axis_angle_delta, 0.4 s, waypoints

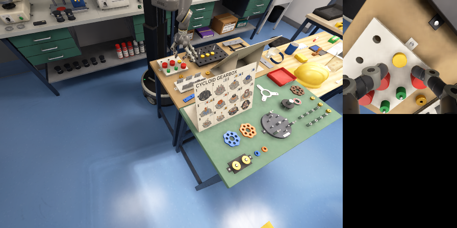R 356 -254 902, 0 0 -100, 98 22 0, 39, tips 0 -32 176, 30 125 157, 0 30 178, -30 124 157. Base. Camera 852 -1098 1588, -29 45 -84, 81 59 4

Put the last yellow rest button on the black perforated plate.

position: -0.1 0.0 -4.0; rotation: -0.44 -0.07 0.90 0.4; gripper: 4.0; thumb: 0.0 0.0 0.0; index: 0.0 0.0 0.0; middle: 0.0 0.0 0.0; ring: 0.0 0.0 0.0
base: 0.0 0.0 0.0
